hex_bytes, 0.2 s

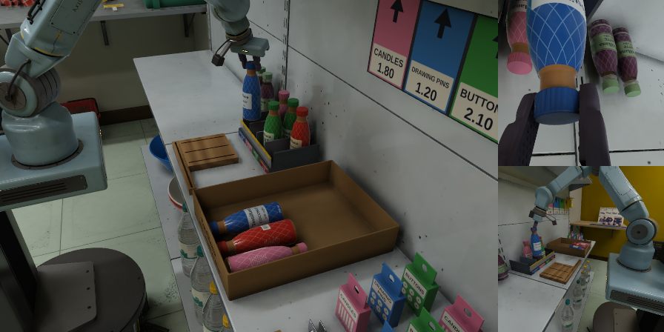R -10 376 1115, 21 92 35, -87 1 50, 31. Camera 641, 0 54 84, 100 1 0

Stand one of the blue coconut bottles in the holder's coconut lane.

64685994F7C37EC773B14
